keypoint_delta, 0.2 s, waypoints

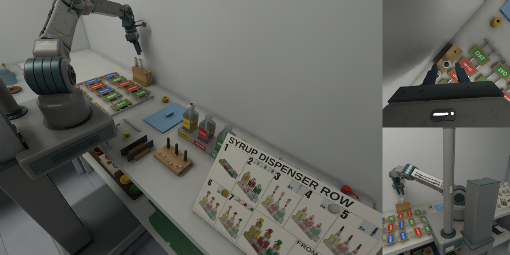R -308 433 1247, 25 97 2, 11 0 -99, 44. Base. Camera 648, 4 64 76, 100 -6 0

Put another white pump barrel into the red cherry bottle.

R499519500502500500501501500 B500500500
